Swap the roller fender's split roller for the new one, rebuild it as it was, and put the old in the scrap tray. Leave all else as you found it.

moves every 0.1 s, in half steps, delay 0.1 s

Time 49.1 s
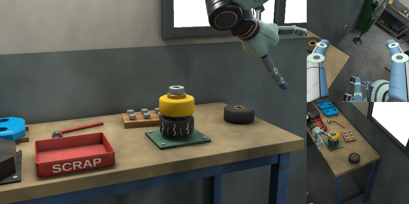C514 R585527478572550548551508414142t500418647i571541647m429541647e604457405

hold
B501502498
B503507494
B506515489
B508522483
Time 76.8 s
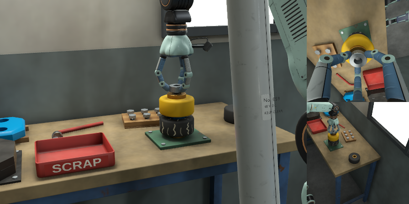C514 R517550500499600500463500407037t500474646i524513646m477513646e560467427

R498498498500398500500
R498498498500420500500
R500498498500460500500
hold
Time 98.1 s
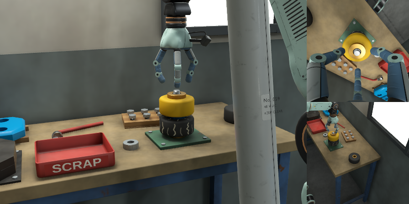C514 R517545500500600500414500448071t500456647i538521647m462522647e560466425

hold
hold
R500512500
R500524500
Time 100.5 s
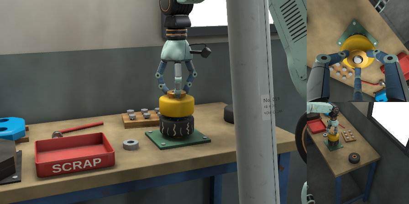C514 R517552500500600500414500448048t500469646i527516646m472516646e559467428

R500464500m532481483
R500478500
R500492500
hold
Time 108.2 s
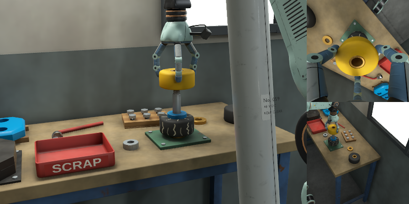C514 R517541500500600500414500449096t500442647i548526647m451527647e560466425

R508494501502500502500
R520488503506500504500
R540488503515500507500
R563492508523500510500
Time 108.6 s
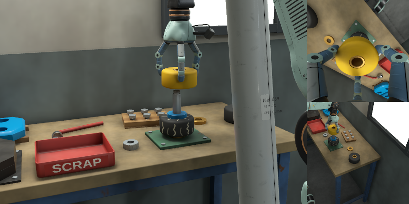C514 R520540501498600504414500449096t500443647i548526647m451527647e562465424

R577500509529500512500
R581508508533502510500
R581518508535502508500
R583530510534502506500
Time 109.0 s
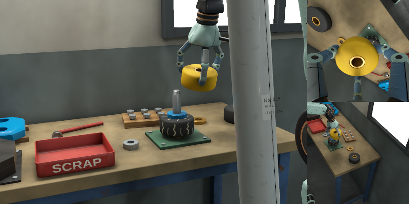C514 R536541503490596526414505449096t500443647i548526647m451527647e571458410

R579542510520502499500
R571556511497500492500
R557566514479500489500i465485492
R543572513469502488500
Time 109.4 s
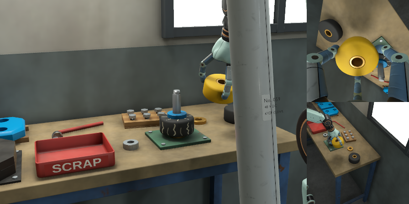C514 R552552505492594533414510450096t500443647i548526647m451527647e574457405

R529572508465500488500
R518574505465500490500
R512574505471500494500
R506572504480500495500
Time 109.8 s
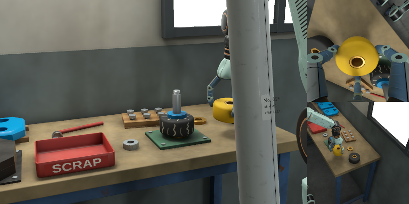C514 R559570507498600508414503449096t500443647i548527647m451527647e571463424

R502558500488500497500
R498536498
R500518498
hold
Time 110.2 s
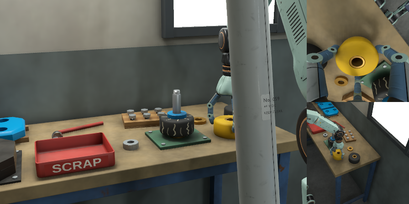C514 R559581507500600500414500449096t500443647i548527647m451527647e569469435

Rm535484493
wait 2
R500504500t500510500i482492499m518492499
Rt500501500i500500501m500500501
Rt500498500i502501500m498501500
Rt500496500i503502500m497502500
Rt500491500i508505500m493505500
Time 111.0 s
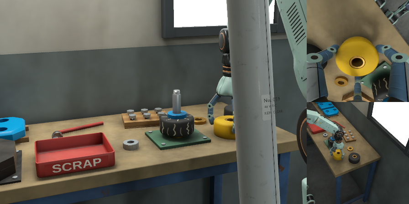C514 R559581507500600500414500449100t500441647i550528647m449528647e569470435

Ri508505500m493505500
Rt500496500m496503500
Ri502502499
hold
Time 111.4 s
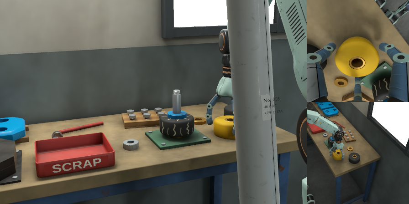C514 R559582507500600500414500449117t500433647i558533647m442533647e569470435

hold
R500490500t500500499
R500474500
R500452500504500502500
R498428498512500503500
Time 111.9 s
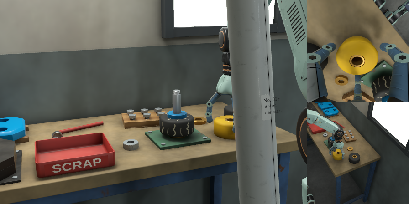C514 R559579507500600500414500449118t500433647i558533646m442533647e569469434

R492416497522500504500t500504501i495497501m503498501
R483418493530500506500t500513501i483490501m516491501
R471428490535500510500t500505500i495497500m503499499
R461438489535500512500m501500499
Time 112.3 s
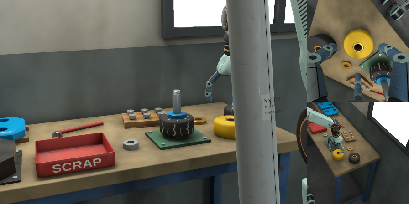C514 R557562506497599516414506449106t500438647i552530647m447530648e571461419

R445444488527500510500t500498499i501501499m500500499
R425450485513500509500t500501500
R415460488496498506500t500505500i496498500m504498500
R417472490478498500500t500506500i496498500m504498500
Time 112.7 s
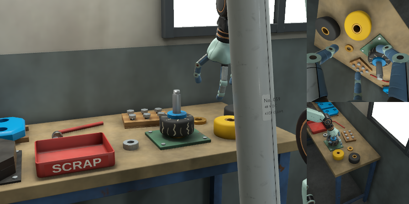C514 R545549504490593535414509451100t500440646i549529646m450529647e574457405

R421484492465500492500t500510500i495497500m504498500
R421492492463500489500t500503500i496497500m504498500
R425500491467498488500t500508500i496497500m504497500
R435508491473498488500t500504500i496497500m504497500
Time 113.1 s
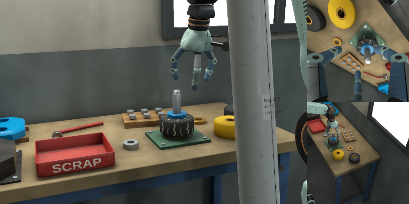C514 R527545502494599515414502449087t500449647i544526646m455526647e567461417

R453532493479500491500t500504500i495498500m504497500
R478566498i497499500m503499500
R496586500t500509499i489494499m511494499
R502586498t500501500i499499500m501500500
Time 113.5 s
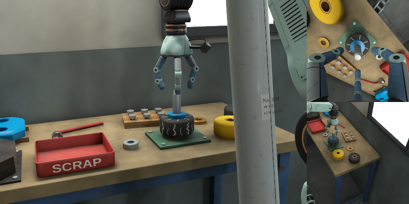C514 R517553500500600500414500449077t500453647i540523646m459523647e559467428

R500574498t500499500m499500500
R500548500m497502500
R500528500t500499500
hold
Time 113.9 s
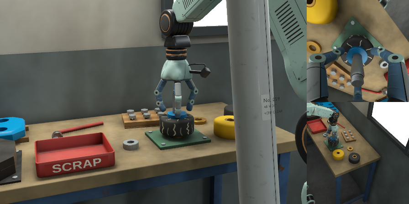C514 R517568500500600500414500449073t500455646i538522646m461522647e557470431

hold
hold
Rt500512500i490494500m510494500
hold
